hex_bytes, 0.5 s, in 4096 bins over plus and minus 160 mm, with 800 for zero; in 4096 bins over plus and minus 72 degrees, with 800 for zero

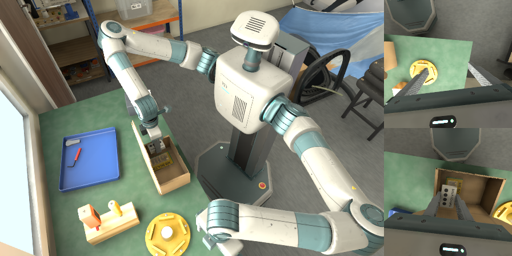R -172 901 613, 1 100 2, 44 2 -90, 44. L 63 815 181, 0 100 0, 63 0 -78, 128. Base. Camera 1815, -1 78 62, 100 1 0

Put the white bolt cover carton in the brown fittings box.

80780AAA37F87F77FDAD77FE7FA7FF800800800000800800800
